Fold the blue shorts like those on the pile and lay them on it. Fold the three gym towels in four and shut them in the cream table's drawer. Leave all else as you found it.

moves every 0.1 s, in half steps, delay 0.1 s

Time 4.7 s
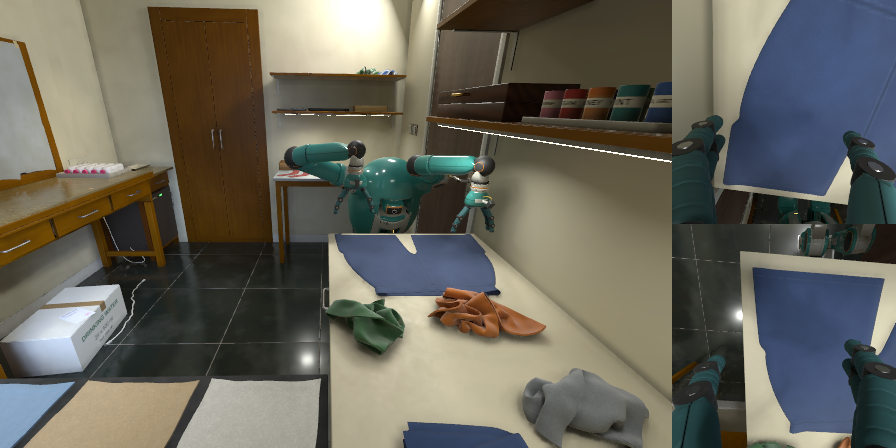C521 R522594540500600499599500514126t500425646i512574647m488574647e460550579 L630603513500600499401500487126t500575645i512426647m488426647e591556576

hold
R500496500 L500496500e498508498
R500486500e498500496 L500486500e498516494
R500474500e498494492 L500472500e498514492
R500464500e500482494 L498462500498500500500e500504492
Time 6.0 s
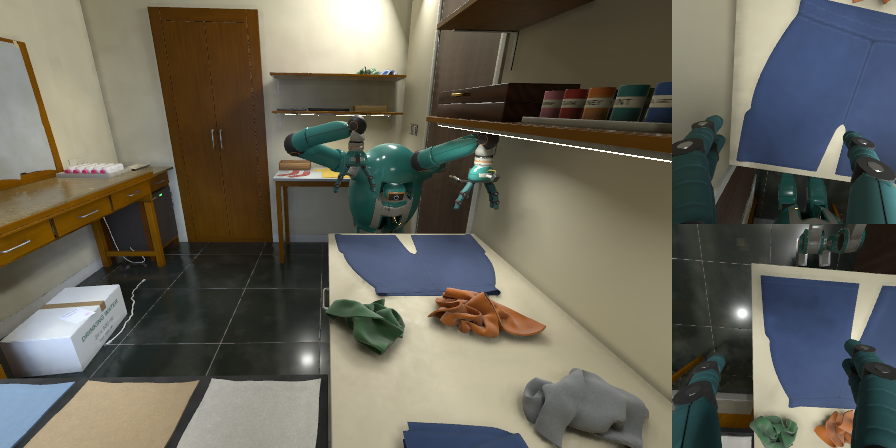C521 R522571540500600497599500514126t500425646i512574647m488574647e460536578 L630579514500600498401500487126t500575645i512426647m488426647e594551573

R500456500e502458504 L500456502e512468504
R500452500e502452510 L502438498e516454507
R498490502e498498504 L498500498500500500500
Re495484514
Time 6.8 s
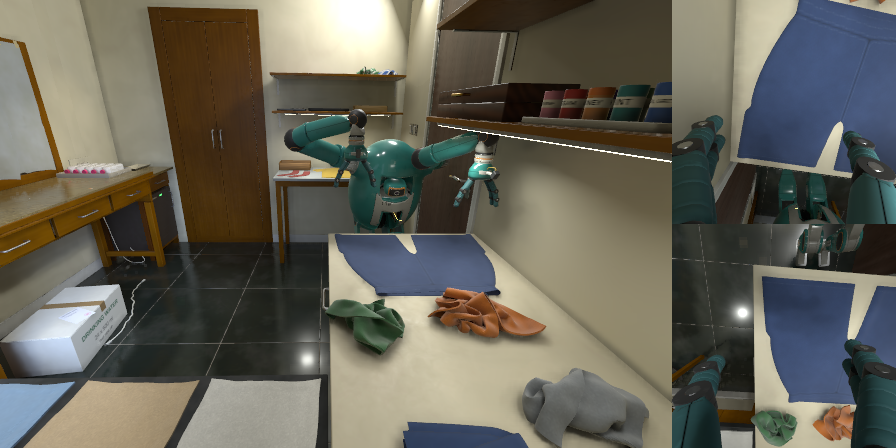C521 R522567540500600497599500514126t500425646i512574647m488574647e461531579 L630578514500600499401499487126t500575645i512426647m488426647e595548574

E511476
E525447
E538421
E542412
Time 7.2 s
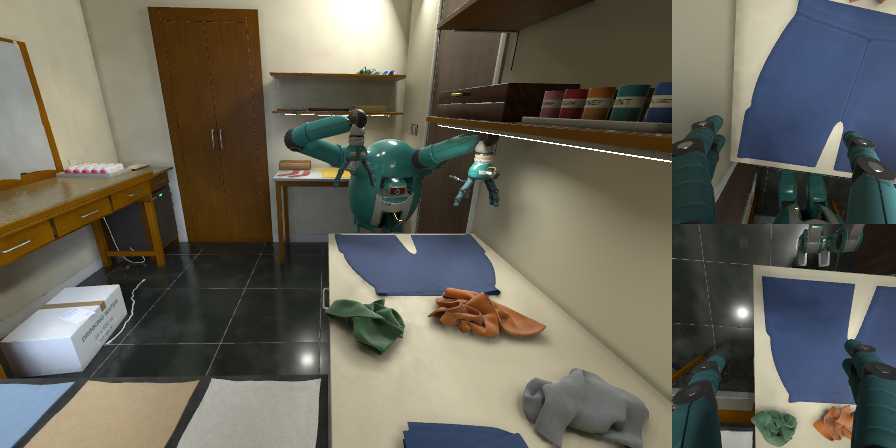C521 R522567540500600497599500514126t500425646i512574647m488574647e461531579 L630578514500600499401499487126t500575645i512426647m488426647e595548574

E536424
hold
hold
hold
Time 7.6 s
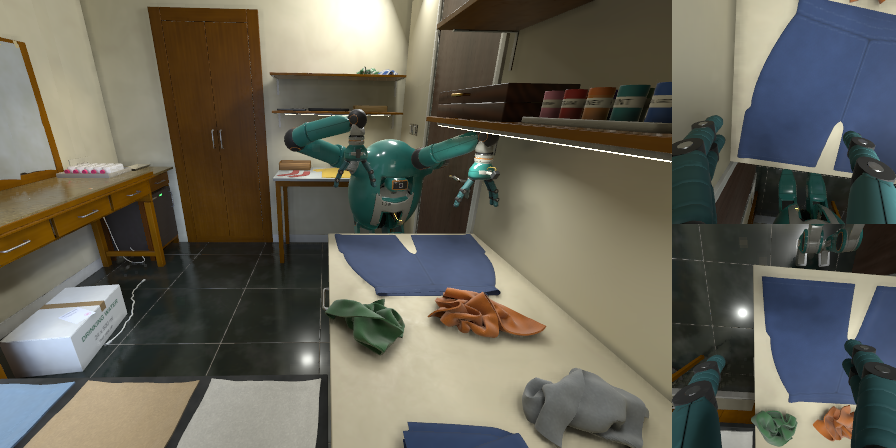C521 R522567540500600497599500514126t500425646i512574647m488574647e461531579 L630578514500600499401499487126t500575645i512426647m488426647e595548574

hold
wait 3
E497501
E478512
E448529
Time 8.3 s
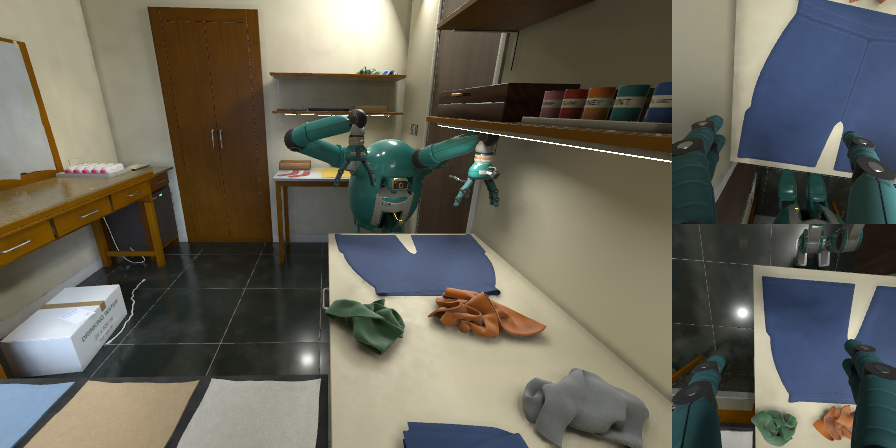C521 R522567540500600497599500514126t500425646i512574647m488574647e461531579 L630578514500600499401499487126t500575645i512426647m488426647e595548574

E414548
E386563
E371572
E370572
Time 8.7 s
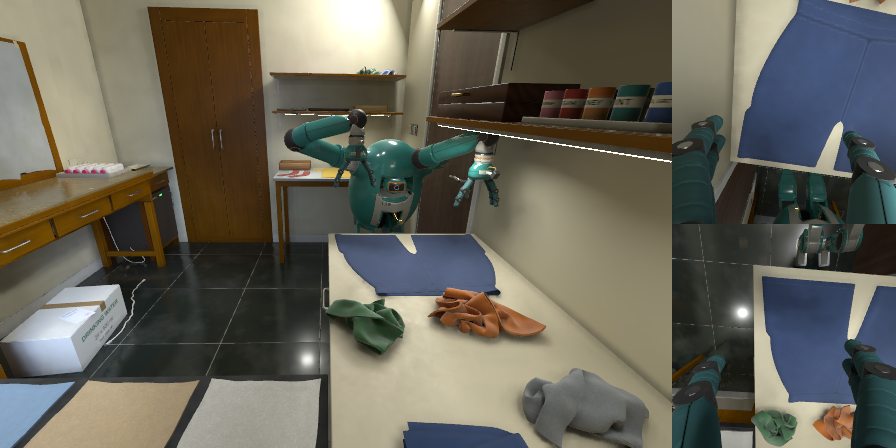C521 R522567540500600497599500514126t500425646i512574647m488574647e461531579 L630578514500600499401499487126t500575645i512426647m488426647e595548574

E386563
E415547
hold
hold
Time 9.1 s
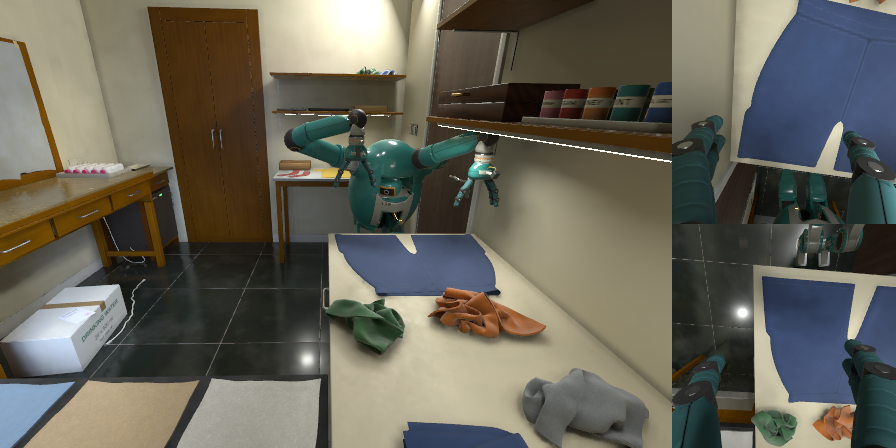C521 R522567540500600497599500514126t500425646i512574647m488574647e461531579 L630578514500600499401499487126t500575645i512426647m488426647e595548574

hold
hold
hold
hold
hold
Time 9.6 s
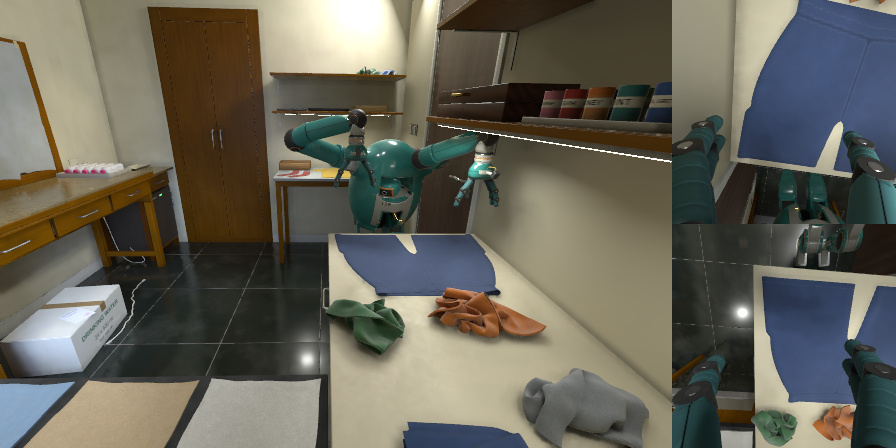C521 R522567540500600497599500514126t500425646i512574647m488574647e461531579 L630578514500600499401499487126t500575645i512426647m488426647e595548574

L486520515e475502514
L475538529e453502528
L470538530e453498531
L478530524e460484533
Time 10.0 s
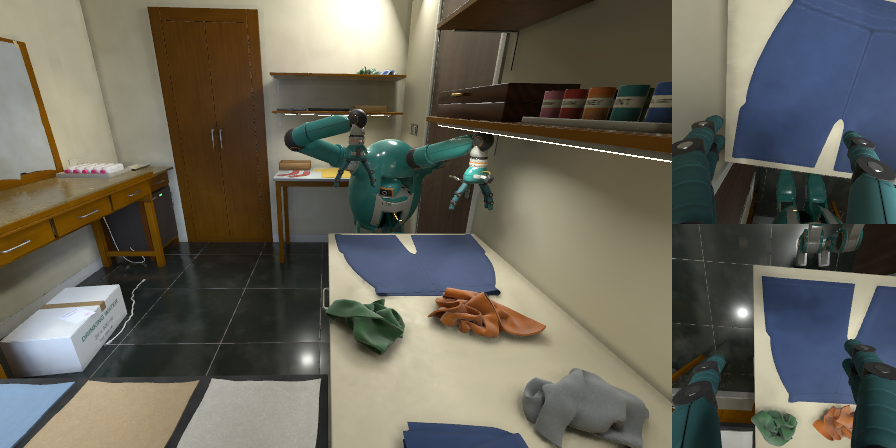C521 R522567540500600497599500514126t500425646i512574647m488574647e461531579 L627582517499600499401499487126t500575645i512426647m488426647e590549577

L481528522e465452537
Re498502501 L477534525e469432541
L470538530e473434543
L477528523e483458530
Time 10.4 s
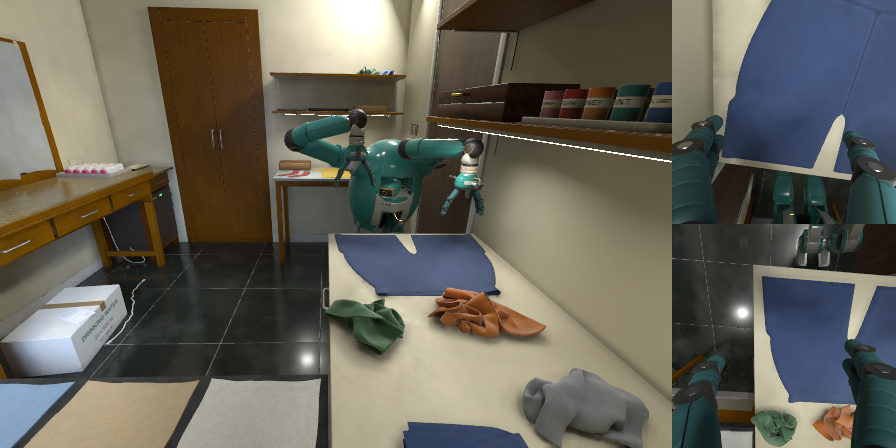C521 R522567540500600497599500514126t500425646i512574647m488574647e461531579 L621591523499600499401499487126t500575645i512426647m488426647e582540585

L490512510
hold
hold
hold
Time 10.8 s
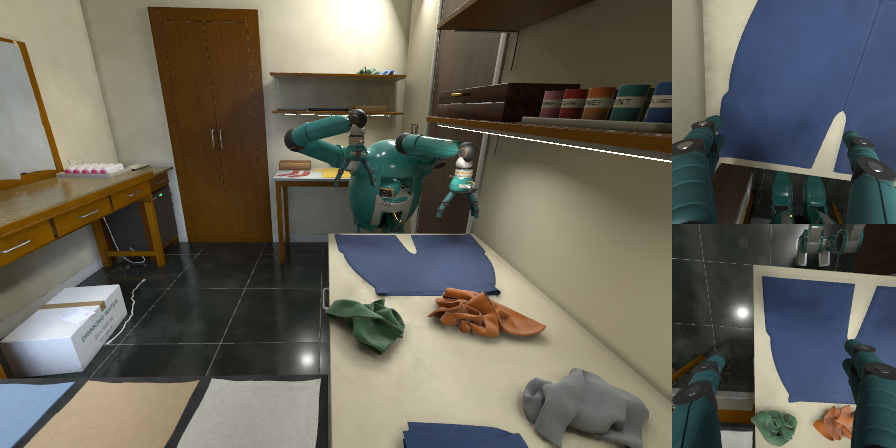C521 R522567540500600497599500514126t500425646i512574647m488574647e461531579 L619593526500600499401500487126t500575645i512426647m488426647e580535589

B499499500
B499497500
B498494501
B497491501
B497488501
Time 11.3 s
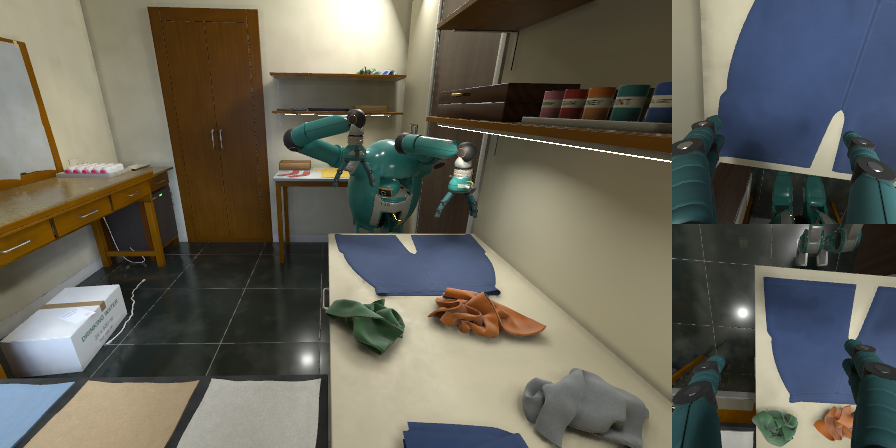C521 R521567540500600497599500514126t500425646i512574647m488574647e459531579 L618593526500600499401500487126t500575645i512426647m488426647e578535589

B496485501
B495483502
B495481502
B494478502
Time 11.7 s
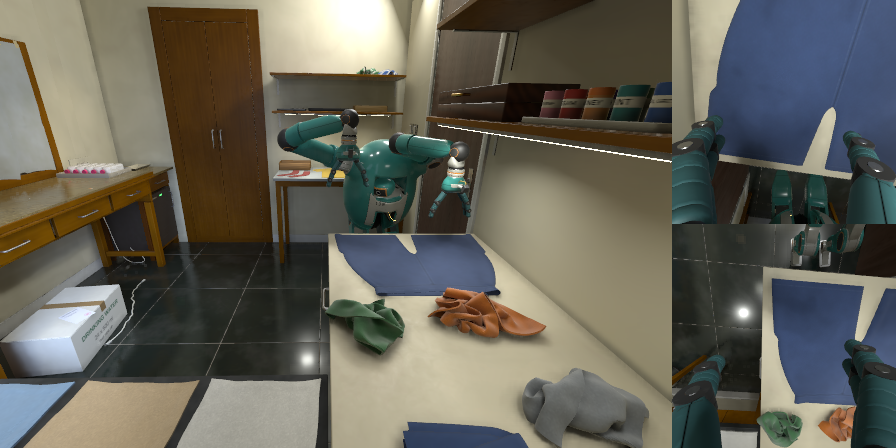C521 R514567541500600497599500514126t500425646i512574647m488574647e453531579 L611593527500600499401500486126t500575645i512426647m488426647e572535590

B493476503
B492474503
B492472503
B492470503
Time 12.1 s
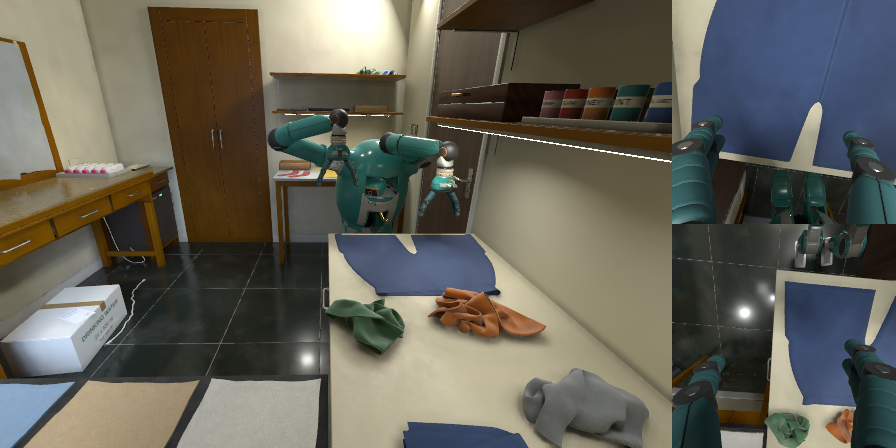C521 R505567542500600497599500515126t500425646i512574647m488574647e443531580 L603593529500600499401500486126t500575645i512426647m488426647e562535592

B491468503
B490466503
B490465503
B490464504
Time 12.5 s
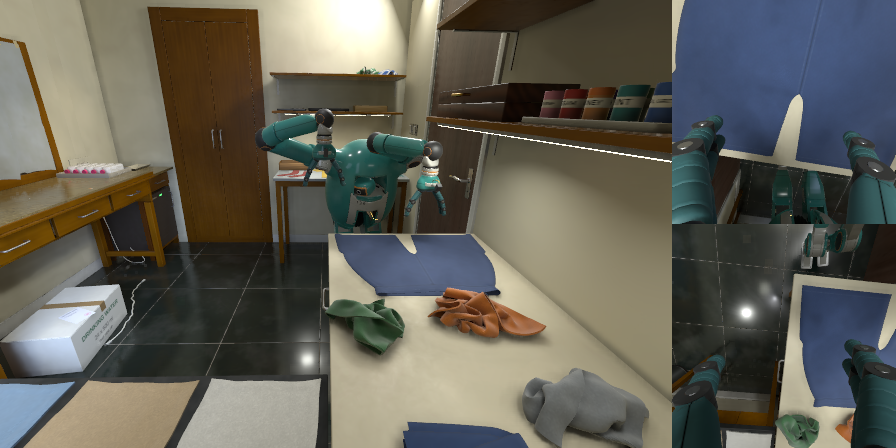C521 R490567543500600497599500516126t500425646i512574647m488574647e430531580 L588593531500600499401500485126t500575645i512426647m488426647e549535593

B490463504
B489461504
B489461504
B489461504
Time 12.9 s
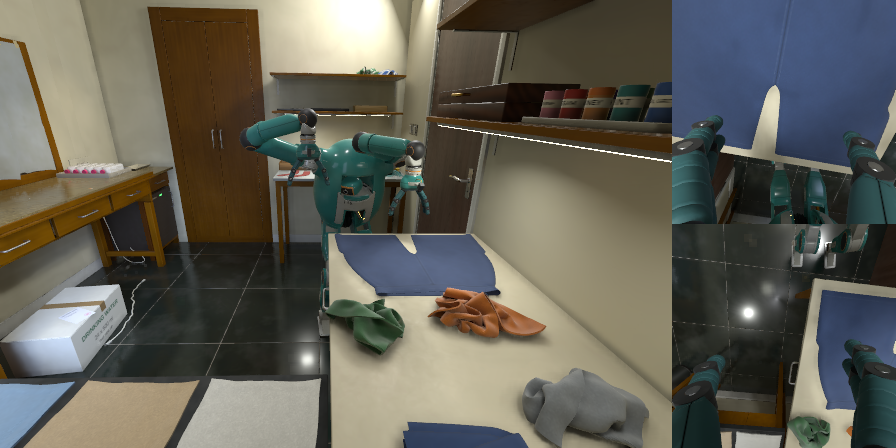C521 R477567544500600497599500517126t500425646i512574647m488574647e414531581 L574593533500600499401500484126t500575645i512426647m488426647e532535595

B489460504
B489460504
B489460504
B489461504
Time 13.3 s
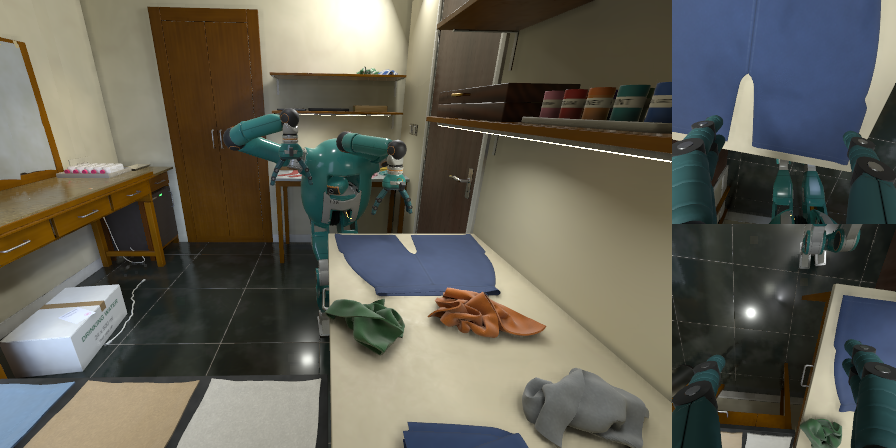C521 R458567546501600497598500519126t500425646i512574647m488574647e397531581 L556593536500600499402500482126t500575645i512426647m488426647e515535597

B489462504
B489462504
B489462504
B490464503
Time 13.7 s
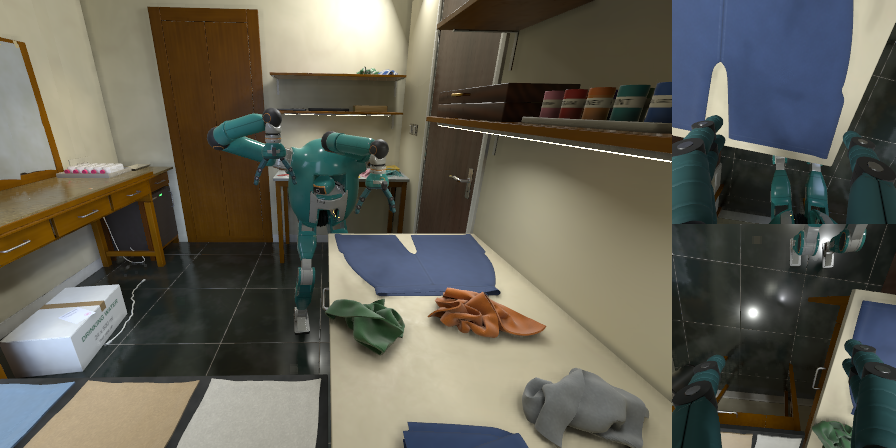C521 R442567547501600497598500520126t500425646i512574647m488574647e380531581 L540593538500600499402500481126t500575645i512426647m488426647e498535599

B490465503
B490467503
B491468504
B492470503
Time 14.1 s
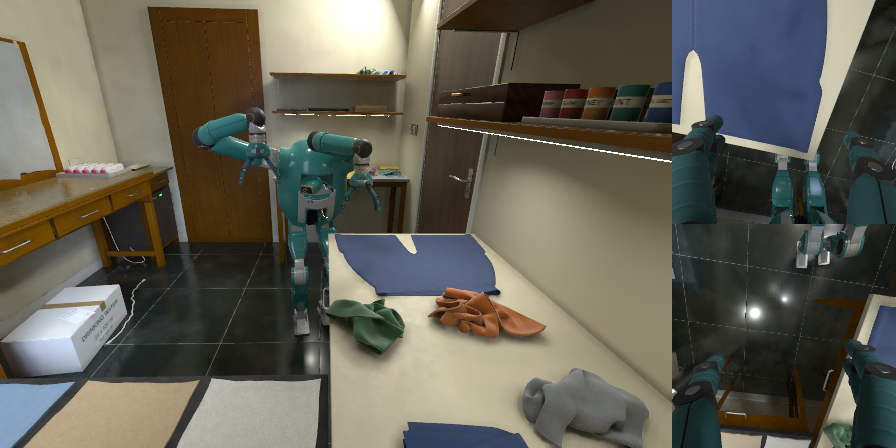C521 R427567547501600497598500521126t500425646i512574647m488574647e365531582 L525593540500600499402500480126t500575645i512426647m488426647e483535600

B492472503
B492474502
B493476502
B494478502
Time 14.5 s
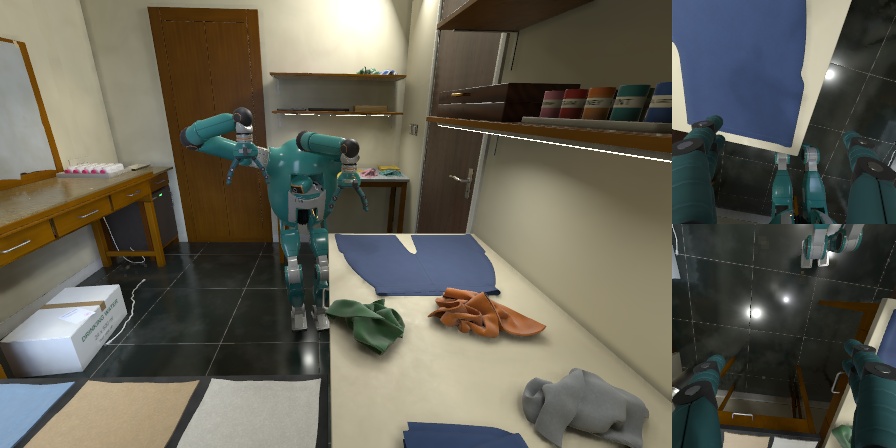C521 R416567548501600497598500522126t500425646i512574647m488574647e353531582 L514593541500600499402500479126t500575645i512426647m488426647e471535601

B495480502
B495483502
B496485502
B496488501
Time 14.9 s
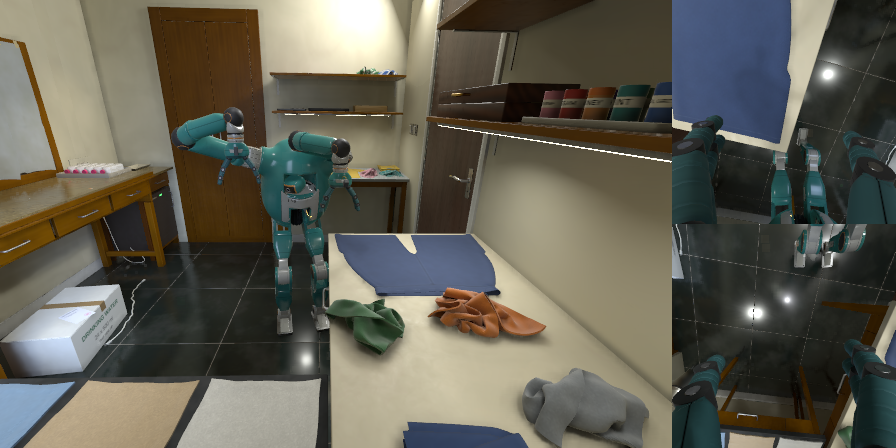C521 R408567548501600497598500522126t500425646i512574647m488574647e344531581 L506593542500600499402500479126t500575645i512426647m488426647e462535602

B497491501
B498494501
B499496501
hold
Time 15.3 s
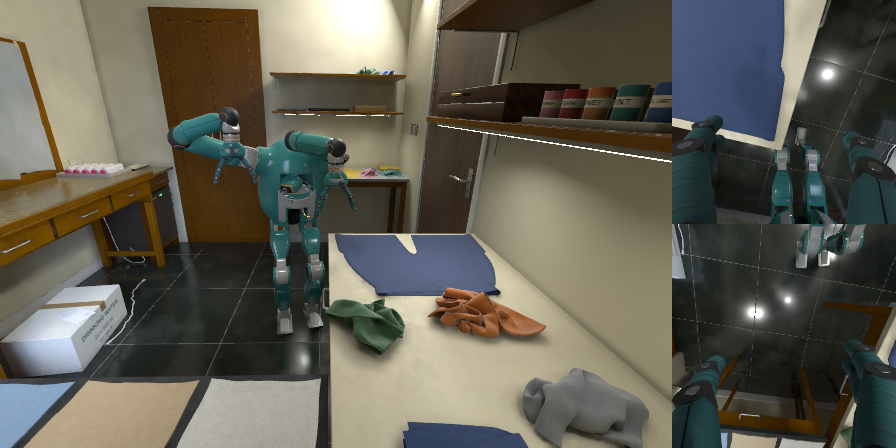C521 R404567548501600497597500522126t500425646i512574647m488574647e340531581 L502593542500600499402500478126t500575645i512426647m488426647e458535602

B500498501
B500496504
B500492506
B499489509
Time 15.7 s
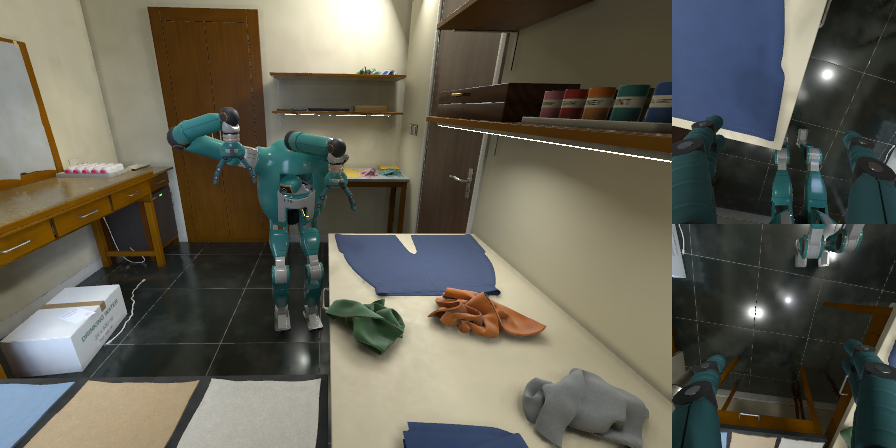C521 R404567548501600497597500523126t500425646i512574647m488574647e339531581 L502593543500600499403500478126t500575645i512426647m488426647e457535602

B499486511
B499483513
B499481515
B499479517
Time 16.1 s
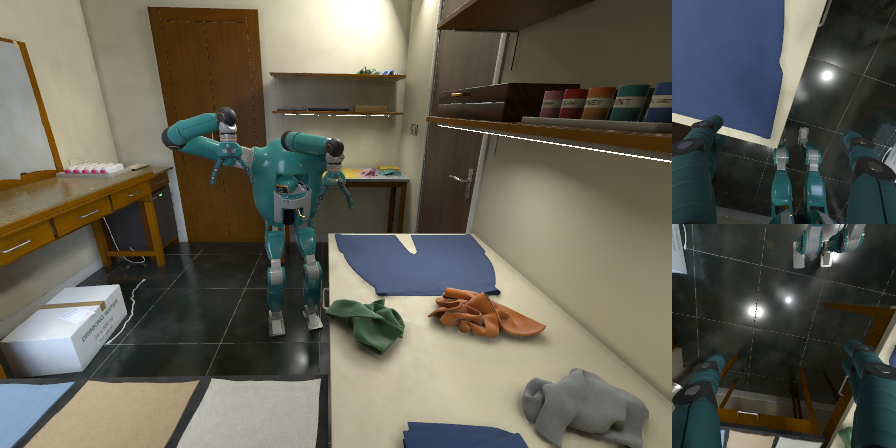C521 R402567546501600497597500526126t500425646i512574647m488574647e337531576 L501593543500600499403500475126t500575645i512426647m488426647e453535601

B498476519
B498474521
B499472523
B499470525
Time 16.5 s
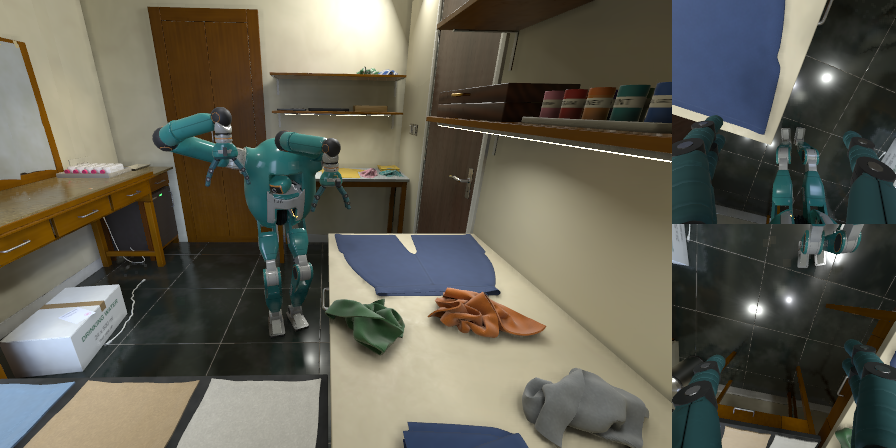C521 R399567541501600497595500532126t500425646i512574647m488574647e332531568 L497593545500600499405500468126t500575645i512426647m488426647e447535600

B498468526
B498466527
B498465528
B498464529
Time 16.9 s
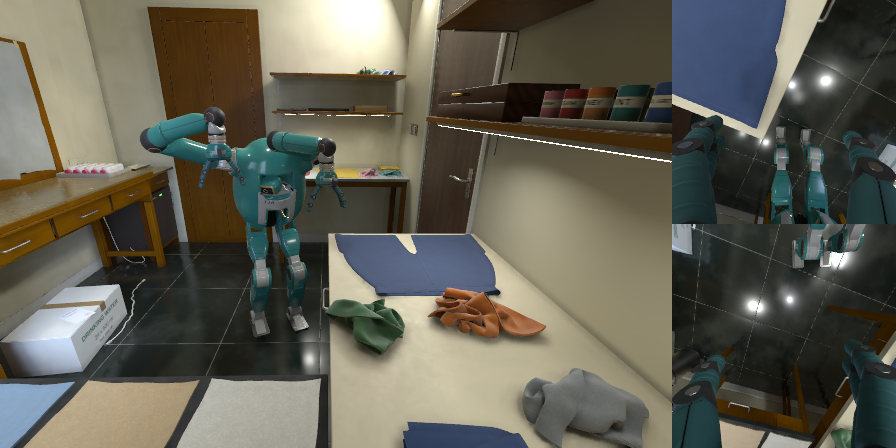C521 R395567535501600497592500540126t500425646i512574647m488574647e326531557 L492593547500600499408500461126t500575645i512426647m488426647e439535597

B498463531
B499462531
B499461531
B498460532
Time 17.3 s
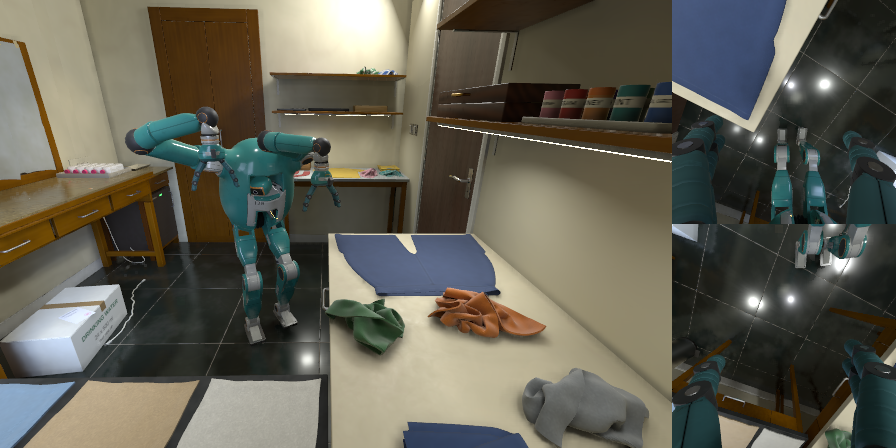C521 R392567528501600497588500547126t500425646i512574647m488574647e321531543 L488593548500600499411500454126t500575645i512426647m488426647e429535594

B498460533
B498461532
B498461532
B498461531
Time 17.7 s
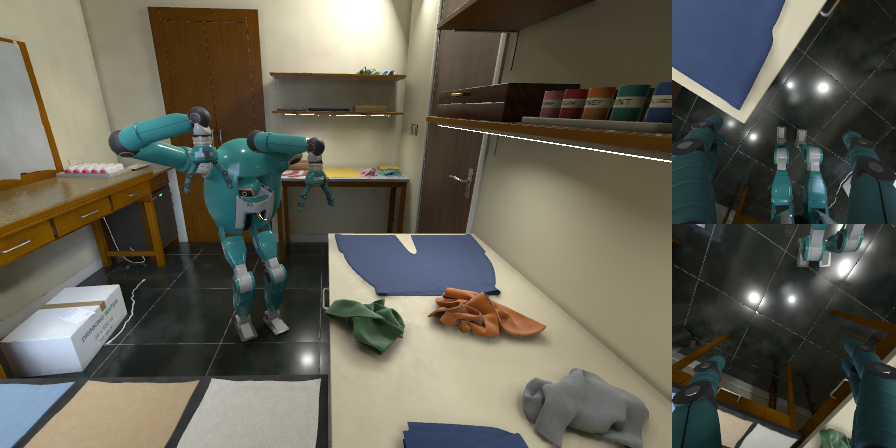C521 R388567519502600498582500557126t500425646i512574647m488574647e317531528 L482593549500600499417500444126t500575645i512426647m488426647e419535589

B498462531
B498462530
B498463529
B499465529
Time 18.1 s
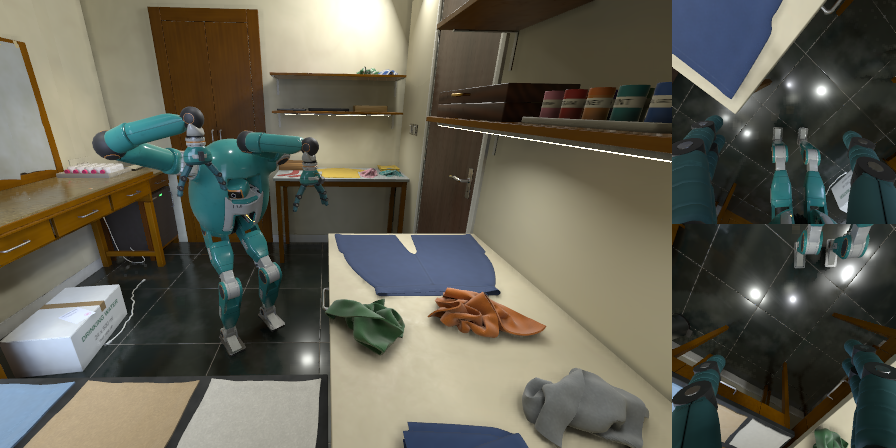C521 R386567511502600498577500564126t500425646i512574647m488574647e314531513 L476593550500600499423500437126t500575645i512426647m488426647e410535583

B499467528
B498468526
B498469525
B498471523
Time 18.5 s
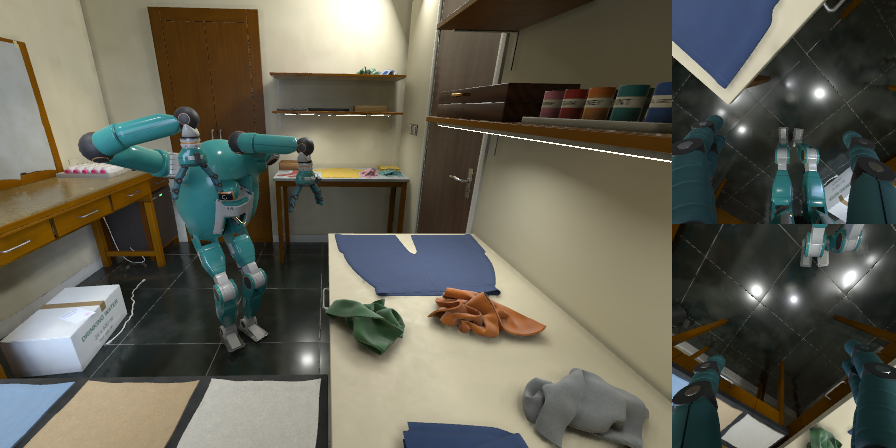C521 R385567503502600498571500570126t500425646i512574647m488574647e313531499 L472593550500600499428500430126t500575645i512426647m488426647e403535578

B499474521
B499476519
B499478518
B499481516
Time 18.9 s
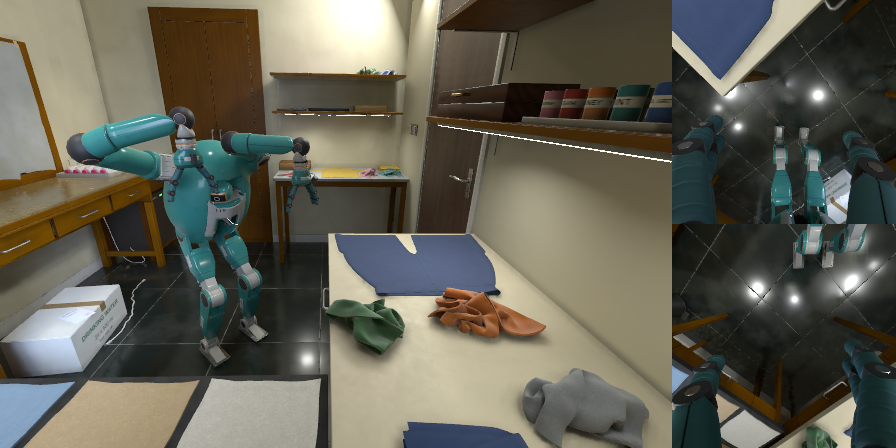C521 R385567497502600498567500575126t500425646i512574647m488574647e313531488 L468593550500600499433500426126t500575645i512426647m488426647e397535573

B499484514
B499486511
B499488509
B499491507
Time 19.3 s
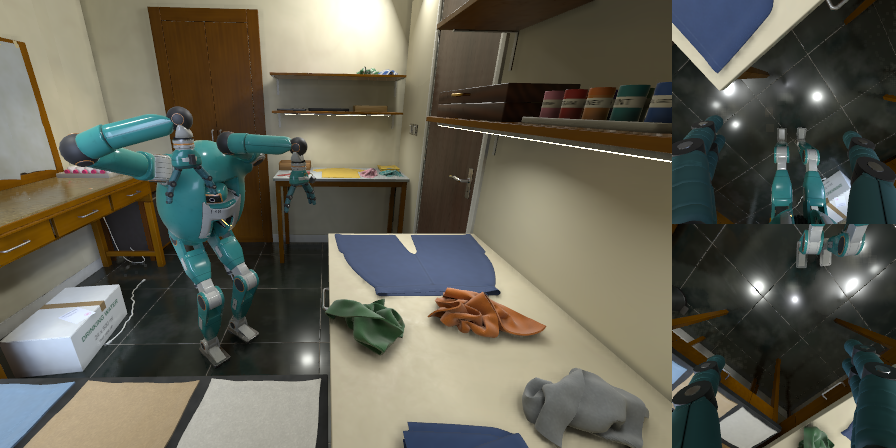C521 R385567494502600498563500577126t500425646i512574647m488574647e313531482 L466593549500600499436500423126t500575645i512426647m488426647e394535569

B499495505
B500498502
hold
hold
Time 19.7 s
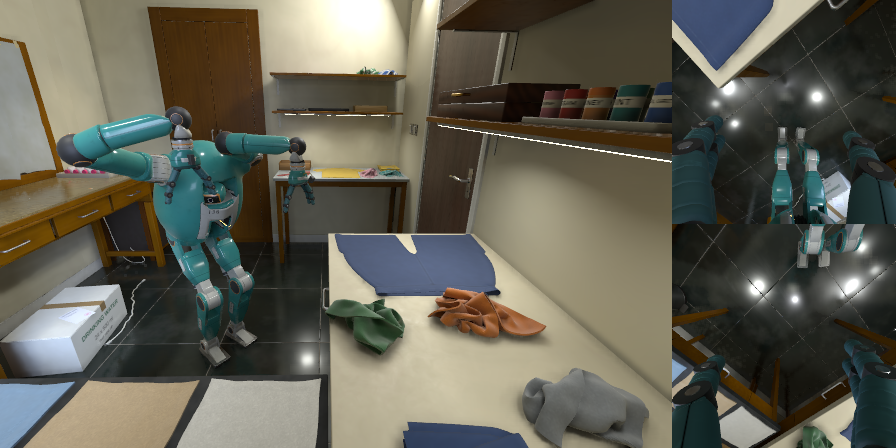C521 R384567493502600498563500578126t500425646i512574647m488574647e313531479 L465593549501600499437500423126t500575645i512426647m488426647e393535568

hold
hold
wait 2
E503500
E521499
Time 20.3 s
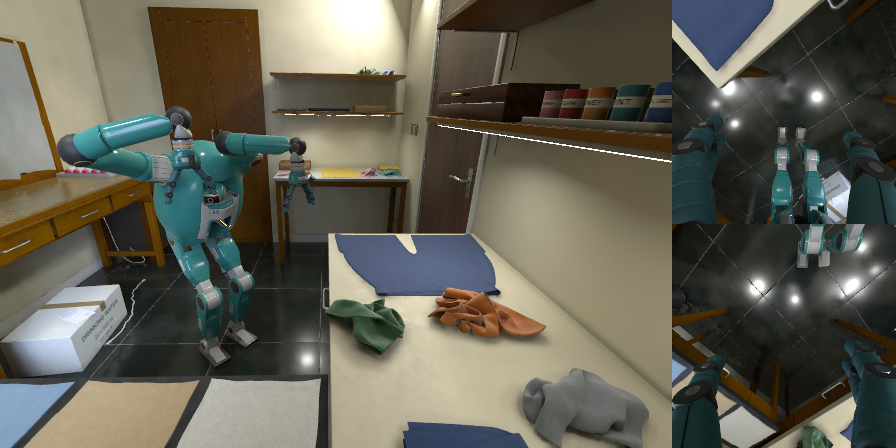C521 R385567493502600498563500578126t500425646i512574647m488574647e313531479 L465593549500600499437500423126t500575645i512426647m488426647e393535568

E552497
E587495
E615494
E629493
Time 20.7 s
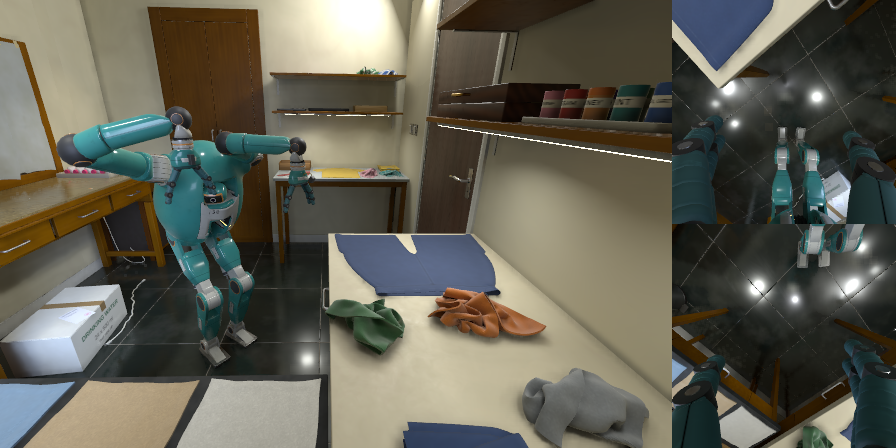C521 R385567493502600498563500578126t500425646i512574647m488574647e313531479 L465593549500600499437500423126t500575645i512426647m488426647e393535568

E629493
E614494
E585495
hold
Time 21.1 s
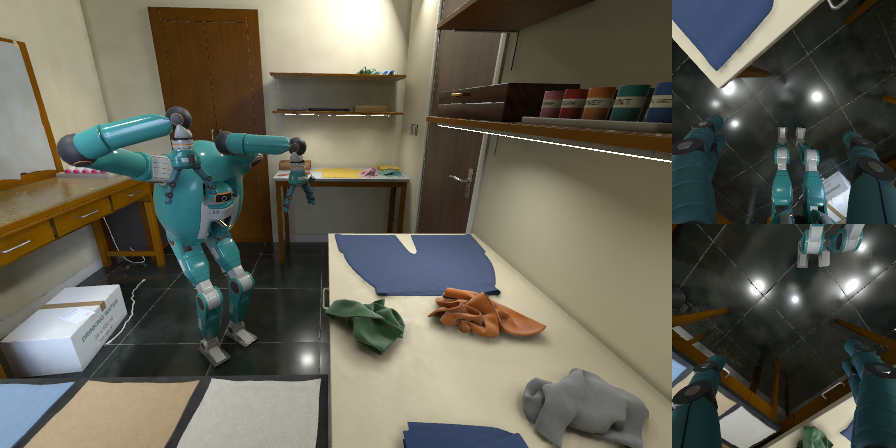C521 R385567493502600498563500578126t500425646i512574647m488574647e313531479 L465593549500600499437500423126t500575645i512426647m488426647e393535568

hold
hold
hold
hold
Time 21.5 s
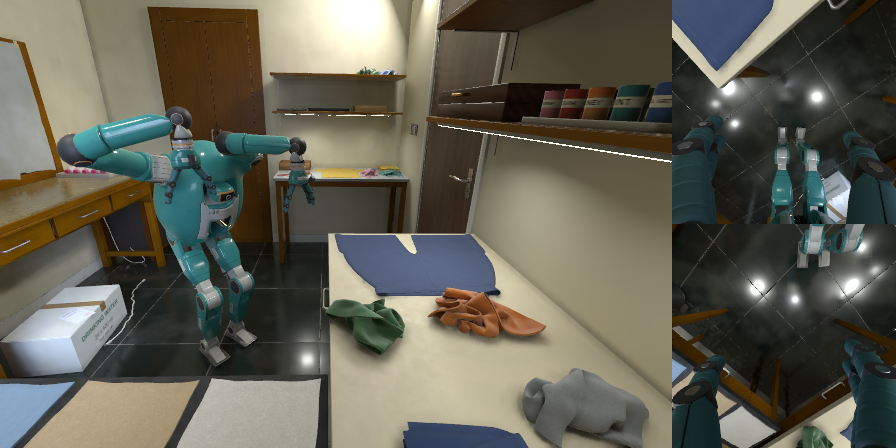C521 R385567493502600498563500578126t500425646i512574647m488574647e313531479 L465593549500600499437500423126t500575645i512426647m488426647e393535568

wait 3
L501500502
L504498502
L510496505499500498500
L514496507500498496500e508506497
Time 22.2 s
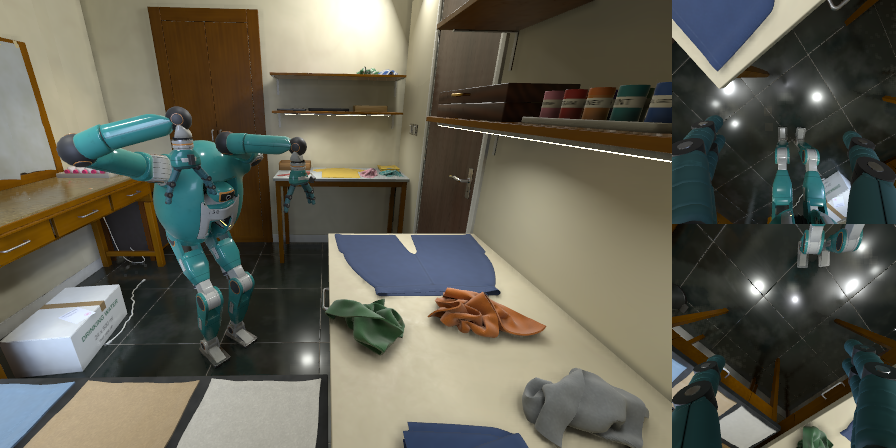C521 R385567493502600498563500578126t500425646i512574647m488574647e313531479 L465593550500600499437500423126t500575645i512426647m488426647e393534568

L518494510500498496500e508508497
L522494512500498496500e512510497
L526492514498498494500e514514496
L530490517498498494500e512514497
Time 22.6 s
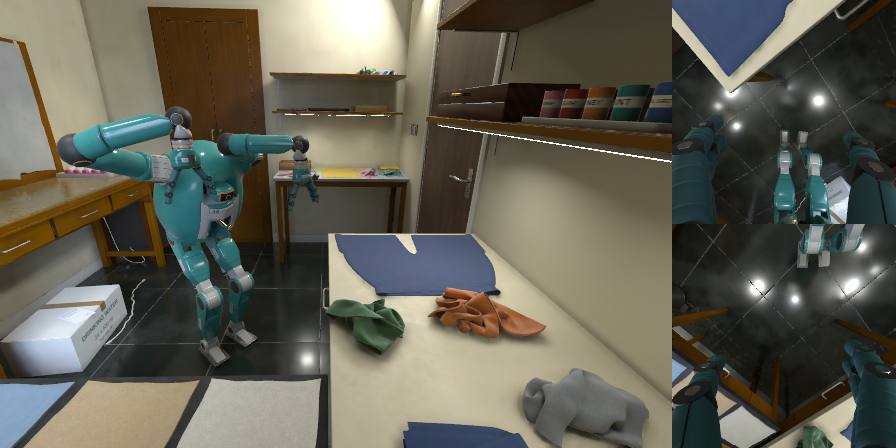C521 R384567493502600498563500578126t500425646i512574647m488574647e313531479 L470592552504600499438501422126t500575645i512426647m488426647e395536568

L532486520499498491500e515510498
L536484522499498491500e515512498
L539482525500498488500e517516496
L541480526500500488500e517516496
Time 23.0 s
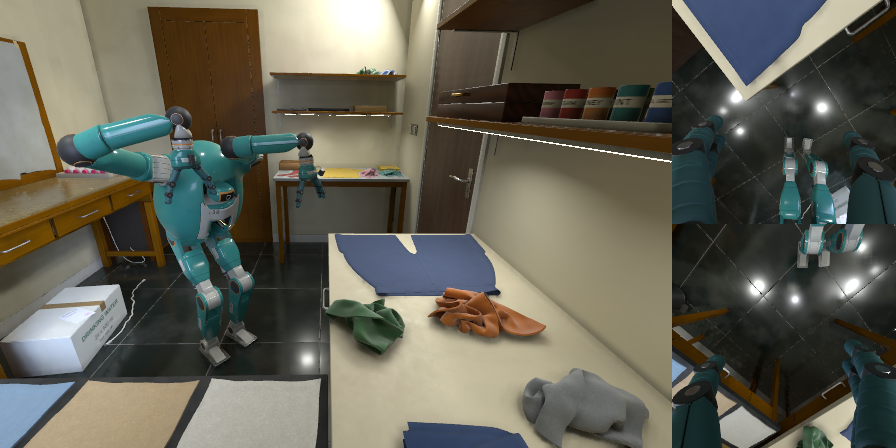C521 R384566493502600498563500578126t500425646i512574647m488574647e313531479 L478588556510599497439504421126t500575645i512426647m488426647e398539567

Re502504499 L542482528501500487500e519522497
L543474530502500485500e519524497
L543470530501500483500e522524498
L541472531501500483500e522530498
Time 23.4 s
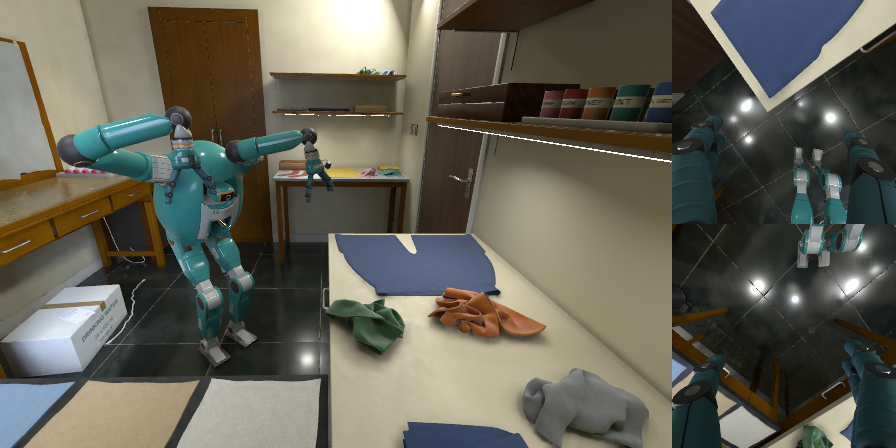C521 R385567493502600498563500578126t500425646i512574647m488574647e313531479 L488583563521598498440511421126t500575645i512426647m488426647e403543567

L541468531504502481500e521526499
L539466532506504480500e521532499
L537460528505506478500e523536499
L533460526508506479500e522536500
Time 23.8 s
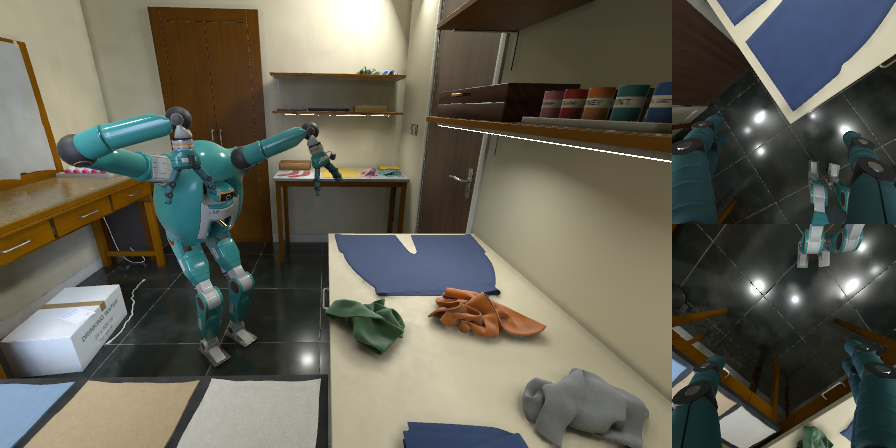C521 R385567493502600498563500578126t500425646i512574647m488574647e313531479 L497576569535594500441522422126t500575645i512426647m488426647e407549566

L529456524511508476500e520534502
L527456521513510475500e518538503
L521454515513512475500e519542504
L515454509514514474500e519544504
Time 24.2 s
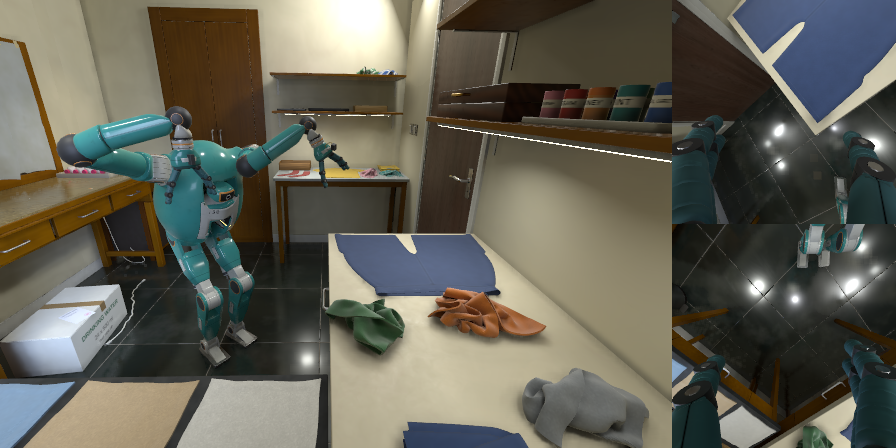C521 R385567493502600498563500578126t500425646i512574647m488574647e313531479 L503567574549587504441536428126t500575645i512426647m488426647e412557566

L511454502517516475500e518546505
L504456495520516475500e517548508
L500456488523518473500e513548509
L492462479526522474500e511552510
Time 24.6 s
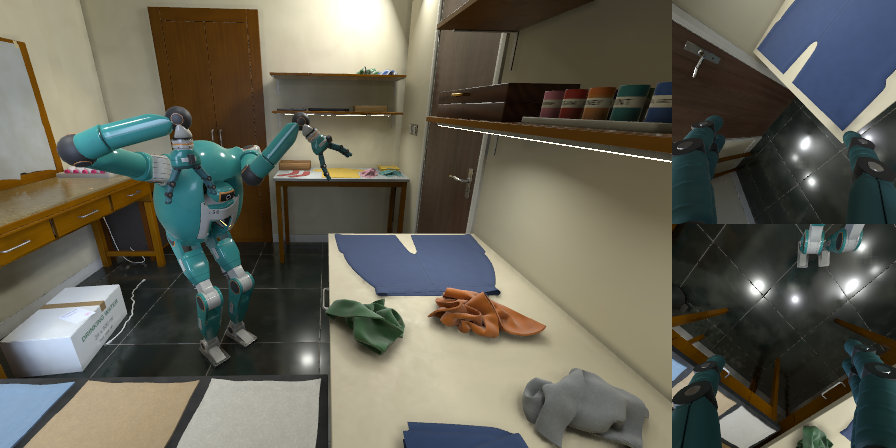C521 R385566493502600498563500578126t500425646i512574647m488574647e313531479 L506555574567573508443558442126t500575645i512426647m488426647e416567568

L485466469527524476500e512554511
L479470464527526476500e511552514
L475478457530528476500e511556517
L473482451532530475500e513556520
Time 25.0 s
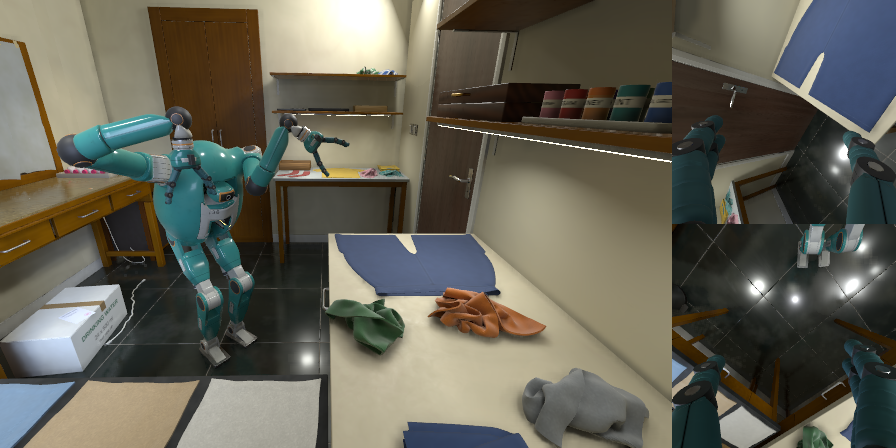C521 R385567493502600498563500578126t500425646i512574647m488574647e313531479 L502547568582557507448579467126t500575645i512426647m488426647e419578570

L480492446532532475500e523558528
L499498446528534473500e546560542
L528506458523534473500e572558556
L554510477515532479500e588548567
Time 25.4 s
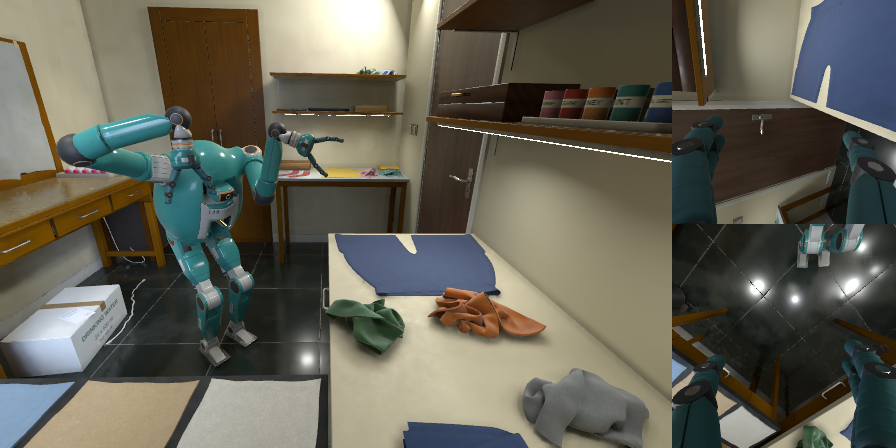C521 R384567493502600498563500578126t500425646i512574647m488574647e313531479 L500545556592539497461592497126t500575645i512426647m488426647e424591577

L568508495508528483500e592532574
L566504507503524486500e588520579
L565502516501522490500e584512584
L558504520503522493500e578506588
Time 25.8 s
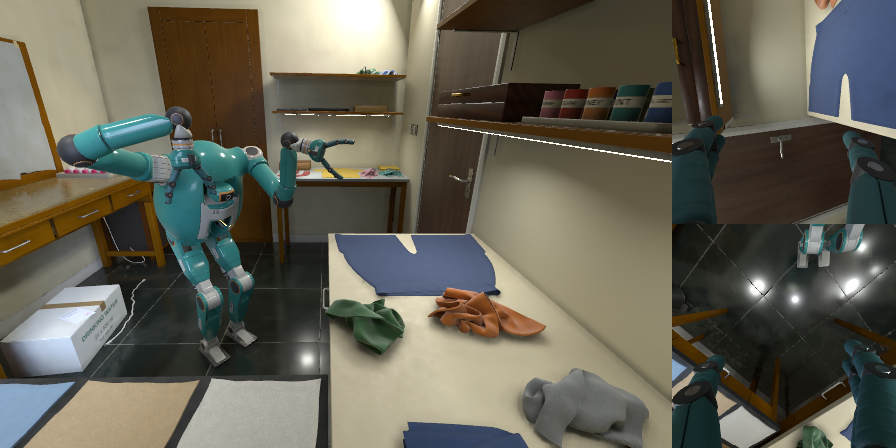C521 R385567493502600498563500578126t500425646i512574647m488574647e313531479 L514547555594527482474596510126t500575645i512426647m488426647e443599592

L552506522504522495500e571502592
L543510522505522497500e563500595
L534514523506522498500e556496595
L528520525508522502500e549492595
